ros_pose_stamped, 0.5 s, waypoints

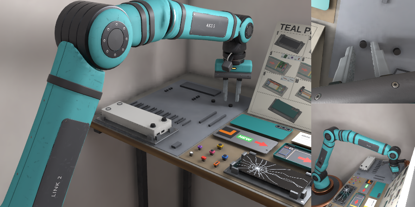R 750 -490 836, 0 0 -100, 9 100 0, 26. Camera -405 -367 1337, 90 10 -41, 10 -100 -2
pose: {position: {x: 0.7498, y: -0.4900, z: 0.8357}, orientation: {x: 0.046, y: 0.999, z: 0.001, w: 0.001}}
gripper: {position: 0.0260}

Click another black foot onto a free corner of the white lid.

pose: {position: {x: 0.7499, y: -0.4905, z: 0.8168}, orientation: {x: 0.046, y: 0.999, z: 0.001, w: 0.000}}
